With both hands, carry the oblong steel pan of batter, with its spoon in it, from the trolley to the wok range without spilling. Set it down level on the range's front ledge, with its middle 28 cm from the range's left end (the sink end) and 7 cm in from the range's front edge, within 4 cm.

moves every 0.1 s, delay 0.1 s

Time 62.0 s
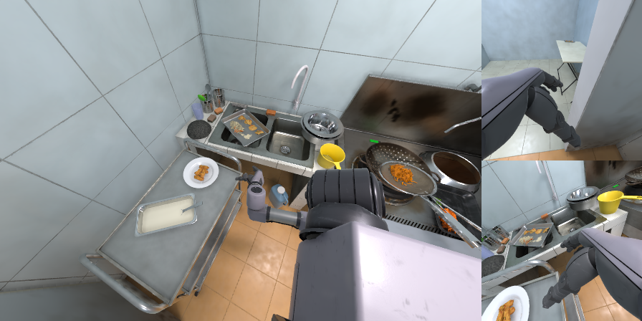C557 R507685350445563554579517559096t515488623i526605624m505606625r484606622l460602603e587646276 L424685165438577516529503596096t515512623i526395624m505394625r484394622l460398603e530647135 E428557

hold
E508501
E529504
E560508
E592512
E620515
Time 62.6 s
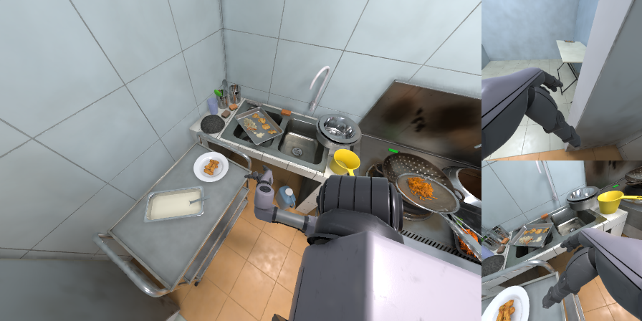C558 R532684346458563565589517542096t515488623i526605624m505606625r484606622l460602603e594645257 L412684183443577529548503588096t515512623i526395624m505394625r484394622l460398603e509646131 E440558

E639518
E648519
E645519
E633517
E610515
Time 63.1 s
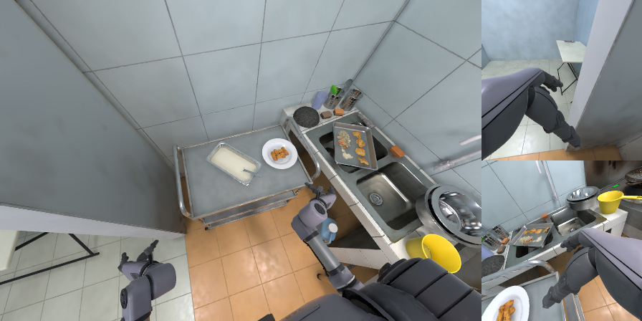C564 R602683293514563576593517468096t515488623i526605624m505606625r484606622l460602603e585644186 L403682258478577561595503530096t515512623i526395624m505394625r484394622l460398603e436645154 E484564

E579511
E545506
hold
hold
hold
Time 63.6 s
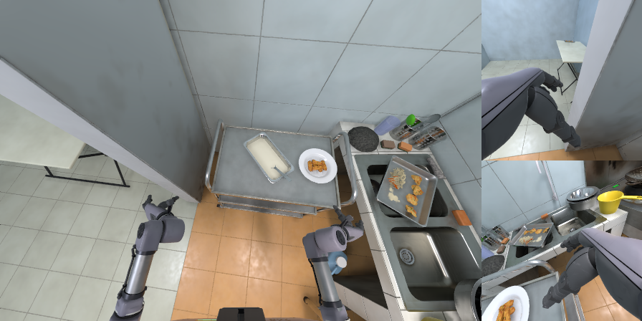C566 R614682263534563569581517444096t515488623i526605624m505606625r484606622l460602603e569643165 L413682284496577564600503503096t515512623i526395624m505394625r484394622l460398603e417644174 E500566

hold
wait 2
R498501502497498501500 L492497501502498503500r500501500
R496503504493495502500t500501500i500499500m500499500r500499500l500499500 L482493503505495507500t500499500i500501500m500501500r500502500l500501501
R493505506488491503500t500505501i500498501 L471485504510491512500t500495501i500502501
R490506508484487504500t500501500i500499500 L464478504513489517500t500499500i500501500
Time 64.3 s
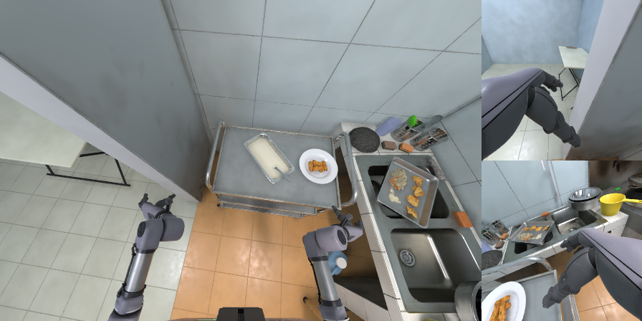C566 R612684265525573563586513450096t515491624i526604625m505606625r484605622l461601603e569644166 L403677286480568571598515513096t515509624i526396625m505395625r484396622l461399604e417644175 E500566

R486507511480482506500t500501500i500499500m500498500r500498500l500499501 L458468504517487522500t500499500i500501500m500502500r500501500l500501500
R482509512478478507500t500500501i500498501m500496500r500497500 L457459503521487526500t500500501i500502501m500503500r500502500l500502501
R479509513477475508500m500497500 L461449501524489529500m500503500r500502500
R476509512478474508500t500503501i500497501m500499500r500499500l500501500 L470444499524492529500t500497501i500503501m500501500l500499500
R474508513480471509500t500502501i500499500m500499500r500498500l500498501 L481440497524495530500t500498501i500501500r500502500l500501501
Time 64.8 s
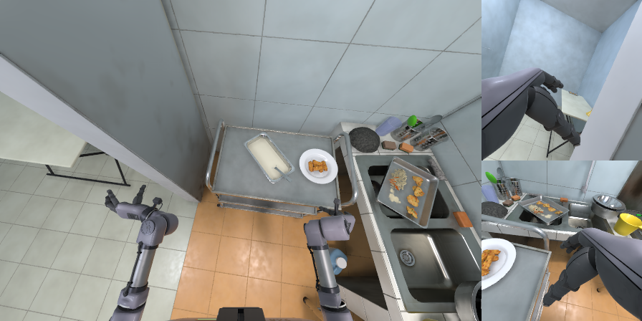C566 R601689270495593535598512483096t515491624i526602626m505602625r484602622l461600604e568648176 L383653287446523581580545540096t515509624i526398626m505398625r484398622l461400604e418645177 E500566

R473507513482469509500t500508502i500496501m500498500r500497500l501497502 L492438496524499532500t500492502i500504501m500502500r500503500l501503501
R473506512484468509500t500500499i500500499m500499500r500499500l500499501 L505439495523503533500t500500499i500500499m500501500r500501500l500499500
R471506512486466509500t500502500i500497500m500496500r500497500l500498501 L516441494522505533500t500498500i500503500m500505500r500503500l500501500
R471505513488464509500t500506501i500497500m500497500 L528445494520509534500t500494501i500503500m500503500l500502501
R470503514490463509500t500501500i500499500m500499500r500499500 L538450495518512535500t500499500i500501500m500501500r500501500l500498499
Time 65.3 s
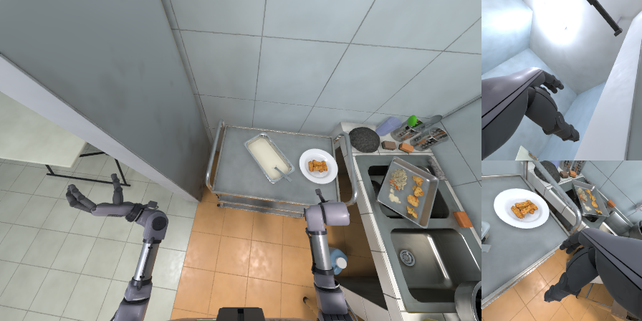C566 R584693275469595495588530537087t515496625i525598626m505599625r485599622l461597606e566651188 L388618284459458581549564559087t515503625i525402626m505401625r485401622l461402605e421647180 E500566

R470502513493463509500t500501500i500498500m500497500r500498500l500498501 L547458496514514534500t500499500i500502500m500502500r500503500l500499500
R471501514495463509500t500505500i500497500r500496500l501497501 L554466497511516534500t500498500i500502500r500504500l500501501
R473501514498463509500t500498499i500500499m500499500r500499500l500499500 L560477497507518535500t500483501i499509501m500506500l501506503
R472501516500462509500t500501499i500498500m500497500r500497500l500498501 L563486499504518535500t500500499i500501500m500502500l500499499
R473500515502463508500t500504500i500497500 L564498499501518534500t500503499r500502500l500499500
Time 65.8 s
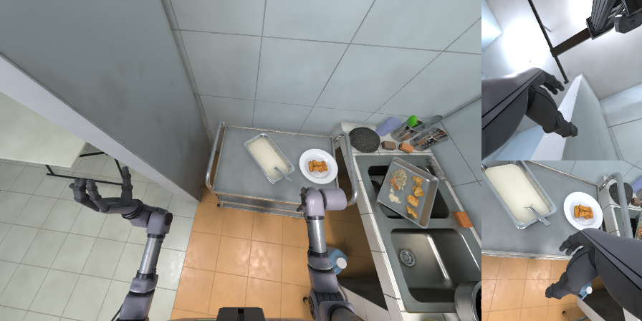C566 R568694282470588464537546581082t515499625i525596625m505596625r485596622l462594607e563653200 L420601282518436575522577560070t515492626i525409626m505405625r485405622l462404607e423649184 E500566

R475500516505464508500t500517501i499490501m500493500r500496500l501497501 L564507500498518533500t500497500i500503500m500504500r500503500l500501500
R476500516507465508500t500501500i500498500m500498500r500498500 L563517501494518533500t500502499i500499499m500502500r500501500l501502501
R476500516509466508500t500503500i500498500m500498500r500497500l500498501 L560525502491517532500t500499499i500502499m500504500r500503500
R476501517511466507500t500494499i500502499m500499500 L555532502489515532500t500498500i500501500r500502500l501504502
R477501519512466507500t500498499m500498500l500498501 L553540502487514532500t500485500i499508501m500506500r500503500l501506502
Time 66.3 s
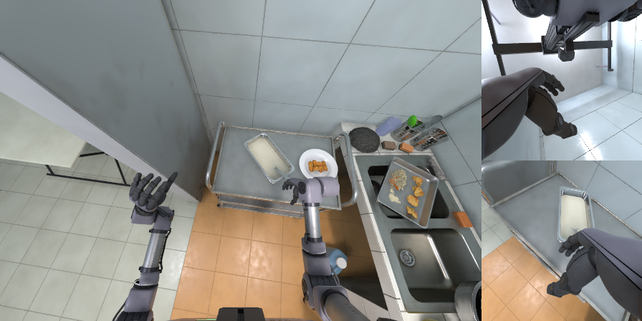C566 R555694291484591461471534590070t515506625i524590626m505591625r485592622l463591608e559653210 L455612283569473567488587548073t515496624i525408625m505409625r485409622l462406607e424650187 E500566

R478500519513469507500t500500499i500499500m500499500r500498500 L545546502486512530500t500499500i500502500m500502500l500501500
R478500520516469507500t500509500i500495501m500497500r500497500l500498501 L542551502484510531500t500495500i500504500m500502500r500502500l500501500
R478500520518470507500t500501500i500499500m500499500 L534555501482508530500t500507499i500499499r500502500l500502501
R477500522519470507500t500507500i500496500m500497500r500497500l500498500 L528560501481506530500t500503500m500501500l501504502
R477500523520471506500t500497500i500500499 L521564501480504530500i500500499r500502500
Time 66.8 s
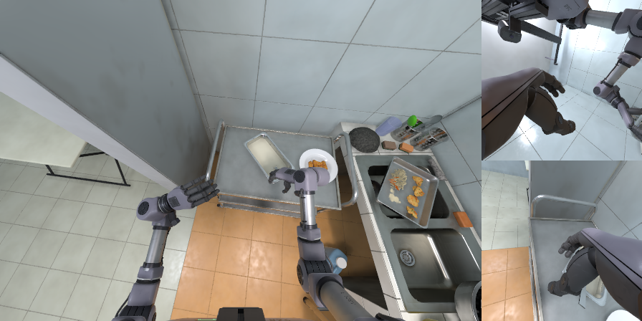C566 R542694305490598485418500558062t515510624i524587626m505588625r486588622l463587609e557652220 L478647283576540551442578524066t515493625i524412625m505412625r486412622l463412609e425650190 E500566

R477499523522472506500t500499500i500499500l500498500 L514563501481502529500t500499500i500502500m500502500l501503500
R476499522523473507500i500499500m500498500r500499500 L506564499481500529500t500497500m500501500r500502500
R476498523524474507500t500501500i500498500r500498500l500498500 L500565498481498529500t500489500i500506501m500502500r500503500l500502500
R478497521523478506500t500503500m500499500 L494559498483496527500t500499500i500501500m500502500r500502500
R481497518521481505500t500509500i500495500m500498500r500498500 L491549499486495523500t500496500i500504500m500503500r500502500
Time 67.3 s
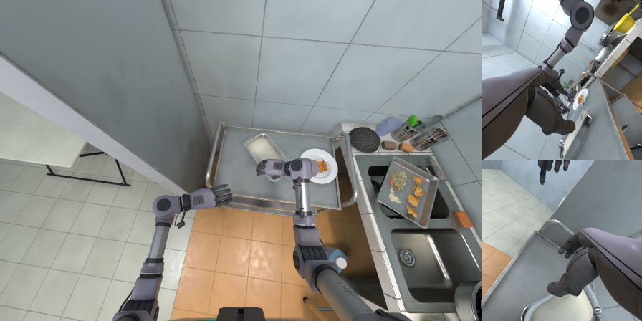C566 R530693317480596517404477513061t515509624i524585625m505586625r486586622l464585609e555650229 L479679282545583533412547502056t515487625i524417626m505414625r486415622l464415610e426651193 E500566

R486498513517486504500t500501500i500499500m500499500 L490537498489496518500t500504500i500499500m500501500
R490499509511491503500t500498500m500499500 L492524499493497512500
R495499505506496502500 L496511499496498506500
L499503499499500502500
R501500499500500500500
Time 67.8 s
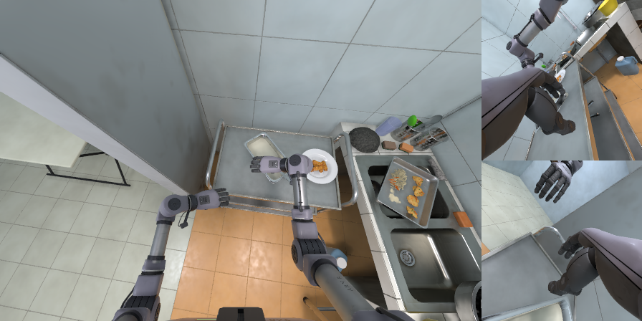C566 R525692322472591531404472494059t515510624i524584625m505585625r486585622l464585609e554649232 L475691281527593524405529493060t515490625i524416626m505415625r486415622l464415610e426651194 E500566

hold
hold
B502496503
B505488507
B508479513
B511471518
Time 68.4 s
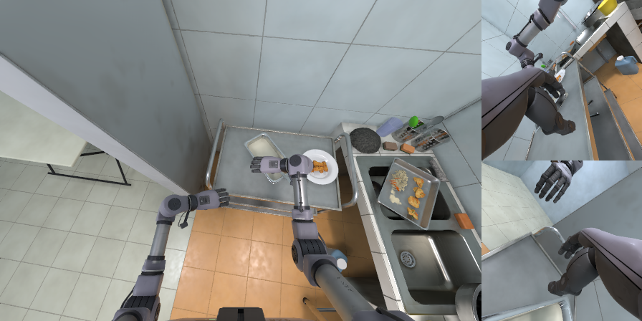C566 R525692322472591531404472494060t515509624i524584625m505585625r486585622l464585609e555649233 L474691281527593524405529494060t515490625i524416626m505415625r486416622l464415610e428651194 E500566

B514463523
R501500501 B517457527
B520452530
B523446534
B524441537
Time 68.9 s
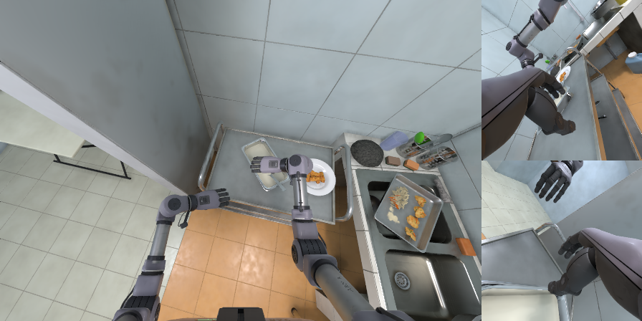C566 R524692322472591531404472494060t515509624i524584625m505585625r486585622l464585609e557649235 L474691281527593524405529494060t515490625i524416626m505415625r486416622l464415610e430651194 E500566

B525439538
B526437540
B527436540
B527437539
B526438539
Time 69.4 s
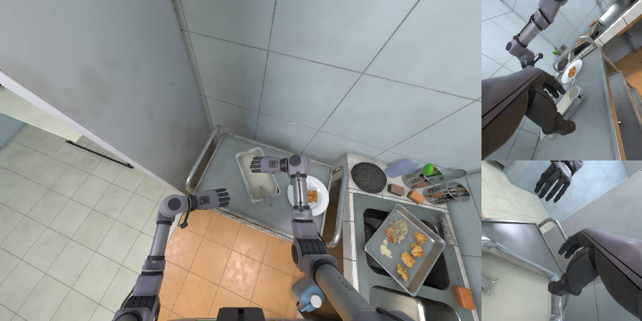C566 R525692322472591531404472494060t515509624i524584625m505585625r486585622l464585609e554649232 L475691281527593524405529494060t515490625i524416626m505415625r486416622l464415610e426651194 E500566

B525440538
B522446534
B520450531
B518455528
B516461525
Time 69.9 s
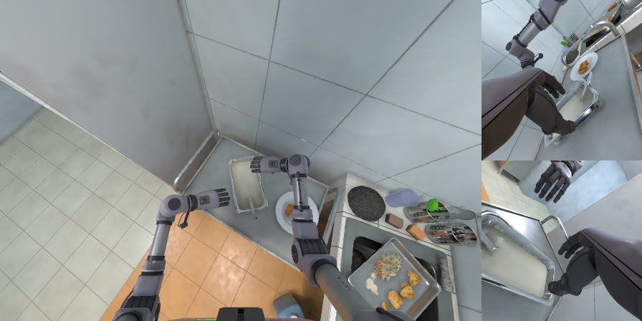C566 R525692322472591531404472494060t515509624i524584625m505585625r486585622l464585609e556649234 L475691281527593524405529494060t515490625i524416626m505415625r486416622l464415610e429651194 E500566

B513469520
L498500500 B509476515
B506485509
B503493504
hold
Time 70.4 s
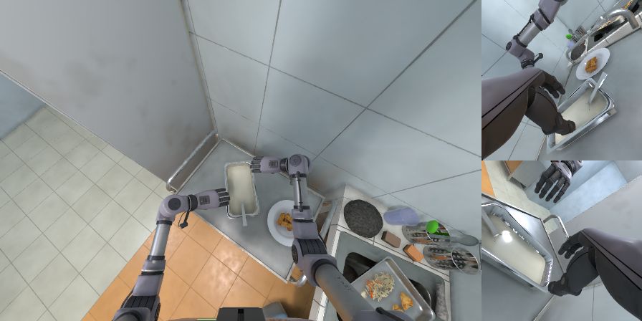C566 R525692322472591531404472494060t515509624i524584625m505585625r486585622l464585609e554649232 L475691281527593524405529494060t515490625i524416626m505415625r486416622l464415610e426651194 E500566

hold
hold
hold
hold
hold
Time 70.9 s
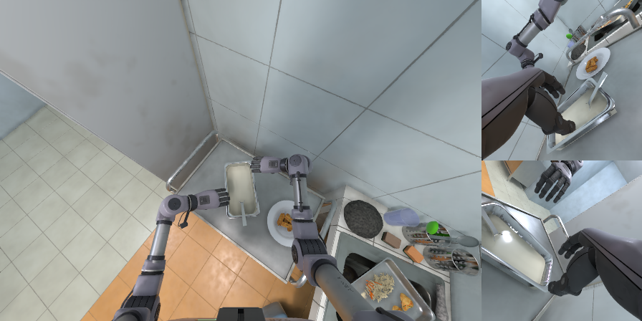C566 R525692322472591531404472494060t515509624i524584625m505585625r486585622l464585609e554649232 L475691281527593524405529494060t515490625i524416626m505415625r486416622l464415610e426651194 E500566

R500501500 L500501500
R500507500e500507500 L500507500e500507500
R500516500e500516500 L500516500e500516500
R500522499e500521500 L500522500e500521500
R500523500e500520500 L500523500e501521500
R500522500e500520500 L500522500e501520500
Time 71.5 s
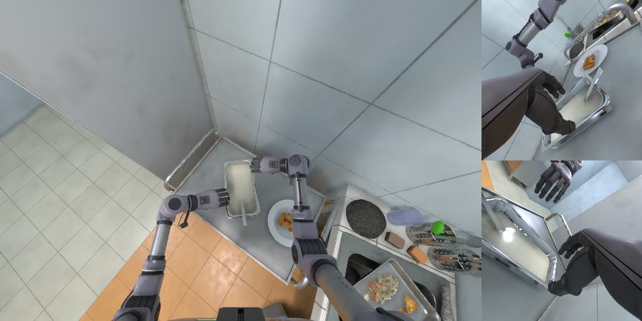C566 R525693322472591531404472494060t515509624i524584625m505585625r486585622l464585609e554649232 L474693281527593524405529494060t515490625i524416626m505415625r486416622l464415610e427651194 E500566

R500516500e500520500 L500516500e499519500
R500508500e500514500 L500508500e499513500
hold
hold
hold
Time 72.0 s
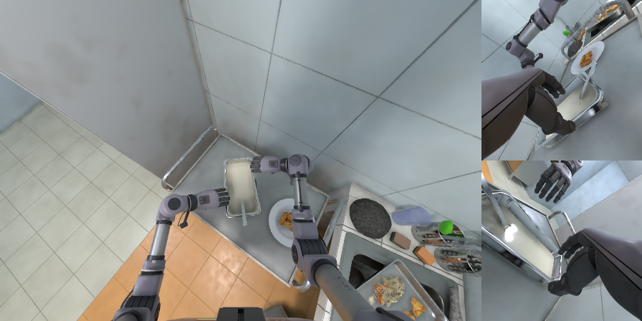C566 R525692322472591531404472494060t515509624i524584625m505585625r486585622l464585609e554649232 L474691281527593524405529494060t515490625i524416626m505415625r486416622l464415610e426651194 E500566

R500501500
Rt500501500m500499500r500499500l500499500 Lm500501500
R498504502 L501504500t500498500i500501500l500501500
R494508504i500499500l500498500 L503510500t500501500i500500499r500501500l500499500
R491514506500498500500t500504500i500496500m500496500r500496500l501496500 L505517502500498500500t500497500i500504500m500504500r500504500l501503500
R490520509500497500500t500506500m500498500r501494500l501495500 L507522504500497500500t500496500i500502500m500502500r501506500l501506500
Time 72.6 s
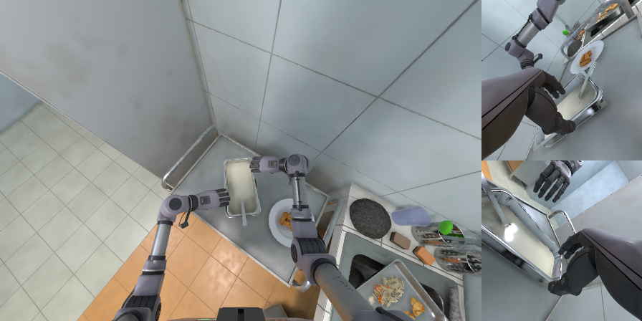C566 R523695323471591531404472493058t515510624i524583625m505584625r486584622l464583609e553648235 L475694281527593524405529493059t515490625i524417625m505416625r486416622l464415610e428652194 E500566

R489524511500497500500t500500499i500499500m500499500r500499500l500499500 L508525505500497500500t501484498i499508500m500504499r501506500l501507500
R489526510500497499500t500501500i500498500m500498500r500498500l501497500 L507526506500497500500t500500499i500502500m500502500r500501500l500499500
R491525508t500504500i500495500m500494500r500496500l501495500 L506525506t500501500i500504500m500505500r500502500l500500499
R492523508t500506500i499494500m500491500 L507523506t499501500i500505500m500505500r500505500l501503500
R493520507m500495500r500495500l501494500 L506520505t500496500m500505500l502508500
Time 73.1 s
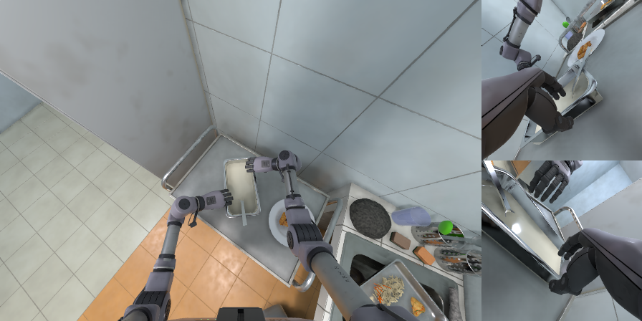C566 R517709328470591529405473489045t515516624i523577625m505577625r487577622l466576609e550642246 L480709285526593525405529489046t515485624i523424625m505423625r487423622l465421609e435653198 E500566

R494518506t500504500i500495500m500495500r500495500l501495500 L505518505i500505500m500505500r500505500l501505500
R495515505t500503500i500495500m500496500r500495500 L504515504t500496500i500503500m500504500r500504500l501504500
R496513504t500504500 L503512503t500497500m500504500l501503500
R497507502t500501500i500499500m500499500 L502507502t500497500i500501500
R499502501t501510498i500495499m500497499 Lt500495500i500503500
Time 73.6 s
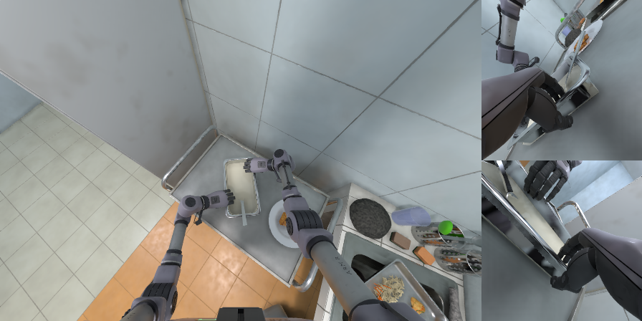C566 R515717331471591529404473489034t515521624i523571625m505571625r487571622l467571609e549637255 L482716287526593525405529489035t515479624i523429625m505429625r487429622l467428610e438653201 E500566

Rt500499500i500499500m500499500 Lt500501500i500501500
Rt499500500 L500500500t500501500
Rt499497501r500499500l500499500 Lt500501500i500501500r500501500l500501500
Rt500503500i500497500m500496500r500495500l501496500 Lt500496500i500504500m500504500r500504500l501505500
Rt500504500i500496500m500495500l501495500 Li500505500r500505500
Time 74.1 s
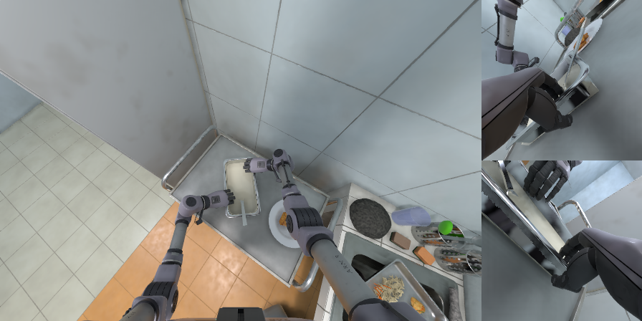C566 R515717331471591529404473489032t515523624i522569625m505570625r487570622l467571609e549637255 L482717287526593525405529489033t515478624i522431625m505430625r487430622l467429610e438653201 E500566

Rt500504500i500496500m500495500r500495500l501495500 Lt500496500i500505500m500505500r500505500l501505500
Rt500504500i500496500m500495500r500495500l501495500 Lt500496500i500505500m500505500r500505500l501506500
Ri500496500m500495500r500495500l501496500 Li500505500m500505500r500505500l501506500
Rt500503500i500496500m500495500r500495500l501496500 Lt500496500i500505500m500505500r500505500l500501500
Rt500504500i500496500m500495500r500495500l501496500 Lt500496500i500505500m500505500r500505500
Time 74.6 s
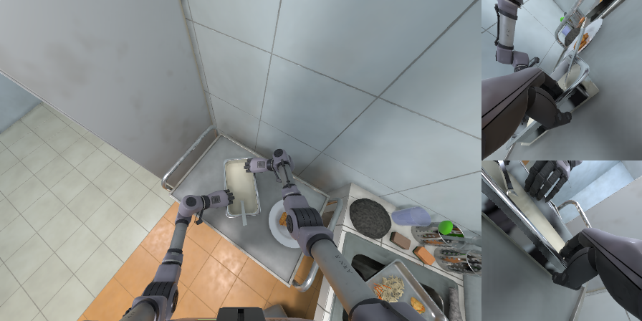C566 R515717331471591529404473489018t515529624i522562625m505561625r488561622l469562609e549637255 L482717287526593525405529489018t515472624i522440625m505438625r488438622l468436610e438653201 E500566

Ri500496500m500495500r500495500l501496500 Lt500496500i500505500m500505500r500505500
Rt500504500i500495500m500495500r500495500l501495500 Lt500496500m500505500r500500499
Rt500504500i500495500m500495500r500495500l501495500 Lt500496501i500500499m500499500r500499499
Rt500504500i500495500m500495500r500495500l501495500 Lt500496500
Rt500504500i500495500m500496500r500495500l501495500 Lt500495500m500499499
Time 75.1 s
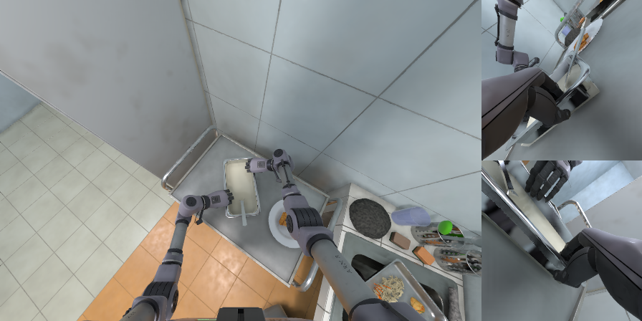C566 R515717331471591529404473489006t515534624i521556625m505554626r489555622l470556609e549637255 L482717287526593525405529489010t515466625i521442625m505441626r488439621l468436610e438653201 E500566

Rt500504500i500495500 Lt500494500
Rt500504499i500498499m500499499r500498499l500499500 Li500499500
Rt502518493i499492496m500495497r500496498l500498499 Lt500495500
Rt504531485i499486492m500491495r500494497l500497499 Lt500497499i500501500l500502500
Rt505536481i499484491m500490494l500496499 Lt501488495i499507498m500504499r500501500l500503499
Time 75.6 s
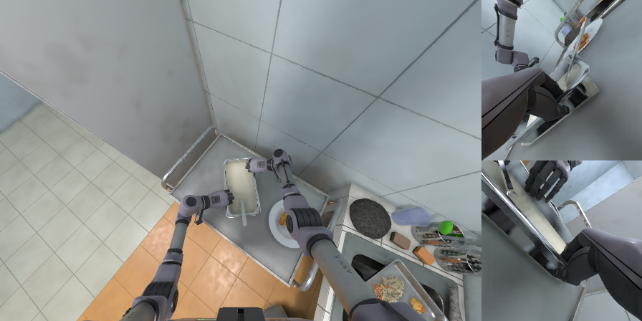C566 R515717331471591529404473488000t515538624i521550624m505551625r489552622l470554610e549637255 L482717287526593525405529489001t516456624i522441625m505440625r488438621l468436610e438653201 E500566

Rt505534482 Lt503476488i499514495m500508497r500503499l500503499
Rt505534482i499484492m500489494l500496499 Lt505468480i498519491m500511495r500505498l500504499
Rr501493497 Lt505470482l500503500
Rt506534482l500496499 Li498519492m500511495l500503500
hold
R499496500 L499496500l500504499
R499492500 L499492500l500504499
R499485501 L500485500
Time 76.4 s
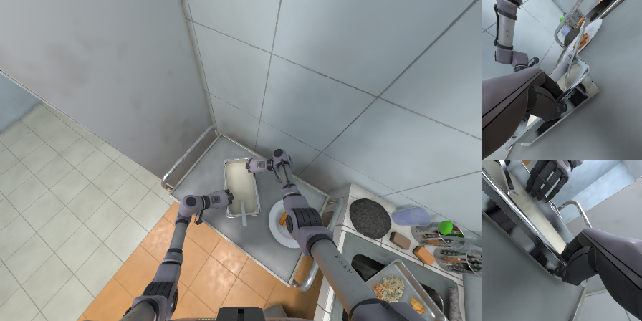C566 R515716331471591529404473488000t515538624i521550624m505551625r489552622l471553610e549637254 L482716286525593525405529489000t515454622i521443625m505442625r488439621l469437609e438653201 E500566

R501480501 L500479501
R502474497 L500473497
R503473491500502501500 L500472493500500499500l500503500
R503475484500503501500 L500475486500501499500
R504480478499503500500 L501480481
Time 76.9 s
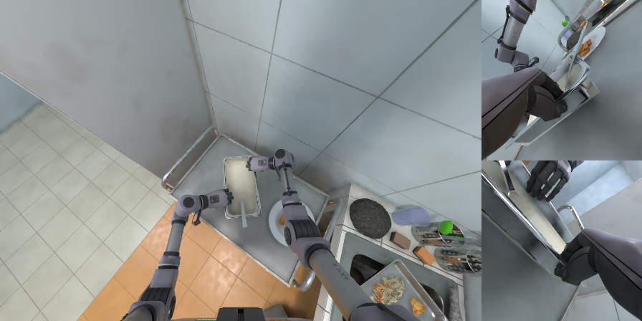C566 R515705328471591530404473489000t515538624i521550624m505551625r489552622l471553610e548645241 L482705284526593525405529490000t515455623i521444625m505442625r488439621l468436610e436653195 E500566

R504485475 L502485476500501499500
R504489473m500490495l500496499 L502489473500501499500t506470482i499517492l500504499
R503492472500501501500 L503492472
R503494471 L503494471
R503495472 L503495471
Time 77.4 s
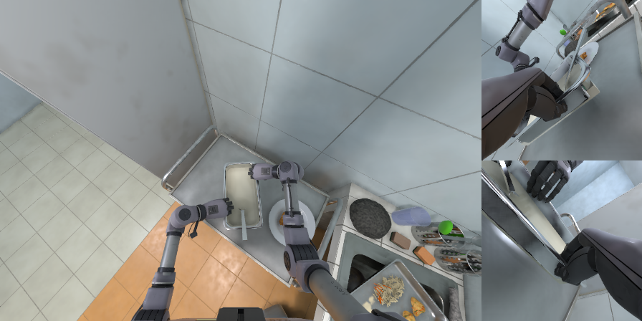C566 R517699311471591531404473491000t515538624i521550624m505550625r489552622l471553610e547651223 L483699268526593525405529492000t515455623i521444625m505442625r488439621l469437609e435650181 E500566

R503496473499501500500 L503496473l499503499
R503497477 L502497477t507470482l499503499
R502498481l500496499 L502497481l499503499
R502498487l500496499 L502498486l499502500
R501498491l500496499 L501498490l499502500
